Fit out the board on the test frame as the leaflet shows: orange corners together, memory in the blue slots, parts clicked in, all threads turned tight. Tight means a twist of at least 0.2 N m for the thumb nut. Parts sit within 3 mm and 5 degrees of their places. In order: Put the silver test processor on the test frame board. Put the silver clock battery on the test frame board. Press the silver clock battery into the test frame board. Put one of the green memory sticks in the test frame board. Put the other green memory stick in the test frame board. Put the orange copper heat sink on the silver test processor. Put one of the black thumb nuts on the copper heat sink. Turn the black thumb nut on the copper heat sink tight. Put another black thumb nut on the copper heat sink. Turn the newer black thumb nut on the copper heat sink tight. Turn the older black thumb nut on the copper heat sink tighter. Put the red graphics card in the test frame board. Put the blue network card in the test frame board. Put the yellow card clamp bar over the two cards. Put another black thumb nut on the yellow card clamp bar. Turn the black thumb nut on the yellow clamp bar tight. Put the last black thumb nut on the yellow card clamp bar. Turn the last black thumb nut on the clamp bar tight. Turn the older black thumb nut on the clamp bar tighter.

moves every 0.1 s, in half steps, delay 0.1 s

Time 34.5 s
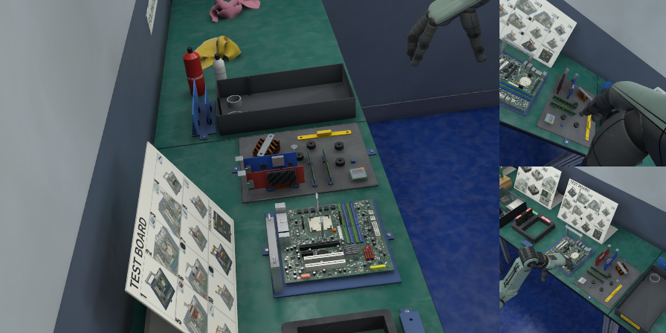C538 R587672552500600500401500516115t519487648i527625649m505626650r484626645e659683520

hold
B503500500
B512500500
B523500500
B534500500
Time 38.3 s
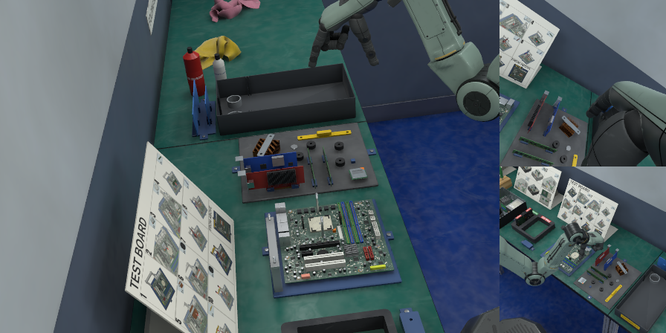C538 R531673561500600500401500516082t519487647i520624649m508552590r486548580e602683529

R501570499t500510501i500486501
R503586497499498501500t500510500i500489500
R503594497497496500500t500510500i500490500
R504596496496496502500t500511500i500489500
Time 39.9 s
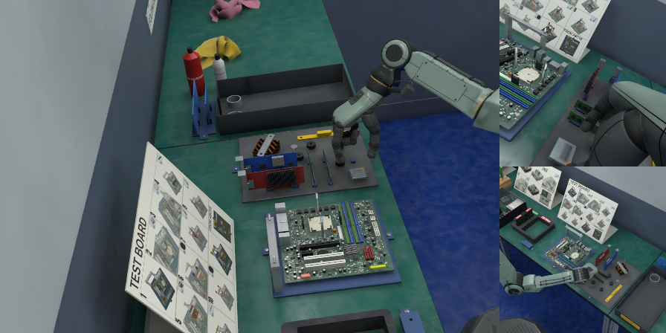C538 R537735554502598480400500491034t520520649i519592650m508552590r486548580e626695514

hold
R500510500
R499526501
R499536501
R500538500
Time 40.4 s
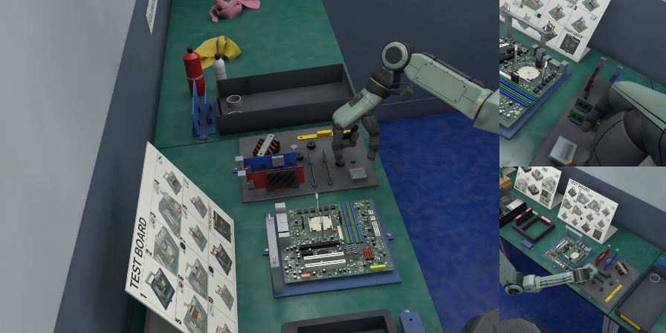C538 R536737554502598479400500491034t520520649i519593650m508552590r486548580e626695514

R500532500
R500522500
R501512499
hold
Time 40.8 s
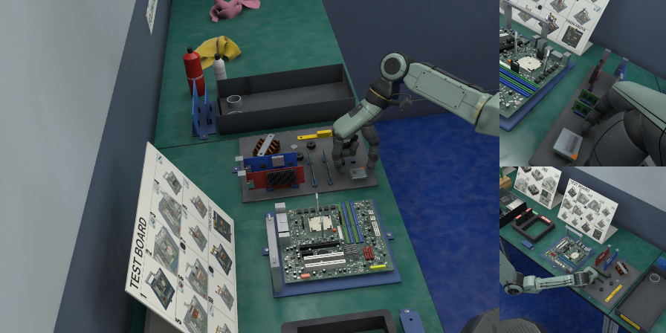C538 R536744554502598479400501491034t520520649i519593650m508552590r486548580e626695514

hold
Rt500501500i500499500
Rt500505500i500496500
Rt500506500i500495500
Ri500494500
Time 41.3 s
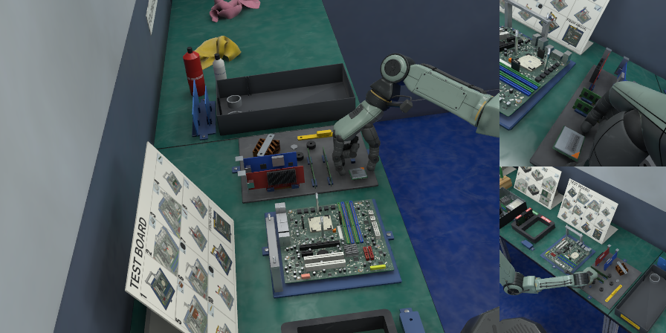C538 R536745554502598479400500491032t520521649i519592650m508552590r486548580e626695514

Rt499504500i500494500
Rt500504500i501494500
Ri501494500
Rt500504500i500494500
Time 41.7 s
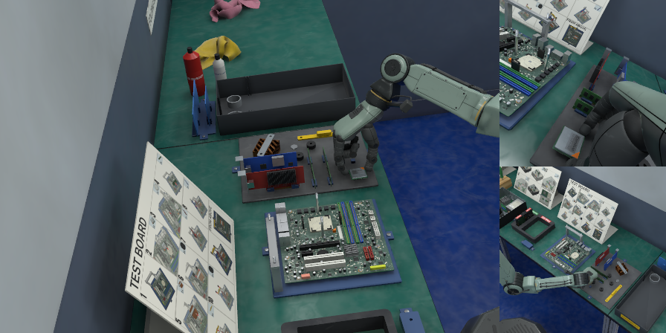C538 R536745554502598479400500491023t519526649i520585650m508552590r486548580e626695514

Rt500503499i500495499m500500499
Rt501509498i501490497m500500497r500501497
Rt501515497i502485496m500499496r500500496
R497486497500502500500t501516497m500500496
